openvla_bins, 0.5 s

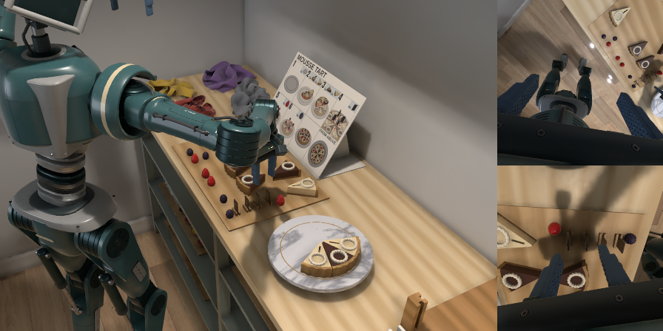R 43 30 1375, 0 83 56, -73 38 -56, 50. L -332 -448 1368, 0 82 57, 90 24 -35, 110. Base. Camera 928, 0 -82 -57

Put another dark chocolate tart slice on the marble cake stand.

100 109 192 128 156 147 116 128 128 128 128 128 128 255 128 128 128
